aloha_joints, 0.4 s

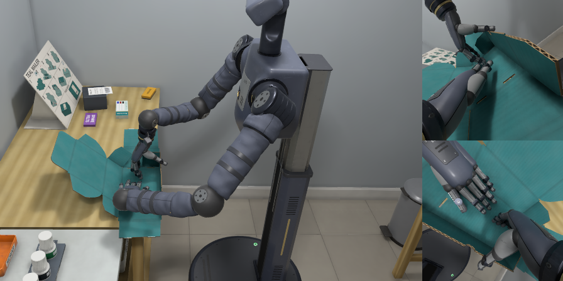R joints 29 12 -46 95 26 -102 46, 435 -46 843, -51 -1 -86, 86 4 -51, 96, tips 14 -15 122, 21 98 126, 4 99 125, -13 101 122, -27 97 106. L joints 40 31 -64 67 108 -56 -88, 492 91 775, -1 -24 -97, 6 97 -24, 25, tips 56 -104 74, 26 -142 97, 4 -146 110, -17 -147 95, -40 -123 85. Torso joints 772. Base. Camera 396 1326 1880, -11 -83 -54, -99 9 7
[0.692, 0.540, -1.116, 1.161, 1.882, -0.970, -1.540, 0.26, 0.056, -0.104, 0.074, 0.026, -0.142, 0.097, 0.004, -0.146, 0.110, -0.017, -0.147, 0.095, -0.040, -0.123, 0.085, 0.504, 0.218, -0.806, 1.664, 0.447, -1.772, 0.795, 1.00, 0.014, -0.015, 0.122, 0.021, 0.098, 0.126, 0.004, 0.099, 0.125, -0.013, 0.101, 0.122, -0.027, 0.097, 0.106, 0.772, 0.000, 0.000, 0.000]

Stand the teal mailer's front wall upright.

[0.720, 0.698, -1.156, 1.443, 1.749, -0.895, -1.226, 0.17, 0.056, -0.104, 0.074, 0.027, -0.143, 0.097, 0.009, -0.129, 0.122, -0.017, -0.148, 0.095, -0.040, -0.123, 0.085, 0.494, 0.222, -0.813, 1.659, 0.441, -1.760, 0.796, 0.84, 0.015, -0.004, 0.125, 0.021, 0.096, 0.126, 0.004, 0.097, 0.125, -0.013, 0.095, 0.122, -0.028, 0.095, 0.107, 0.771, 0.000, 0.000, 0.001]
